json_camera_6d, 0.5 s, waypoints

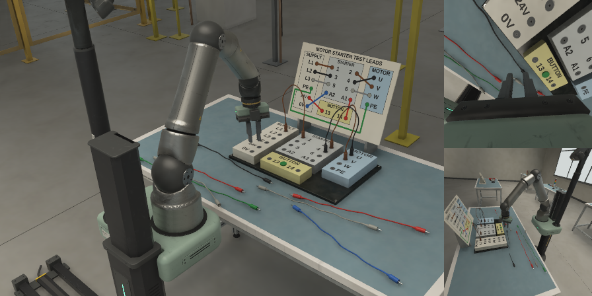R 116 -36 1879, 10 93 34, 97 -16 15, 20. Base. Camera 1888, -7 -87 -49
{"arm": {"position": [0.116, -0.036, 1.879], "rotation": [-0.197, -0.319, 0.927, 0.975, -0.164, 0.150], "gripper": 0.020}, "base": [0.000, 0.000, 0.000]}

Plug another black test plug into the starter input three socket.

{"arm": {"position": [0.123, 0.015, 1.868], "rotation": [-0.466, -0.069, 0.882, 0.850, -0.312, 0.424], "gripper": 0.020}, "base": [0.000, 0.000, 0.000]}
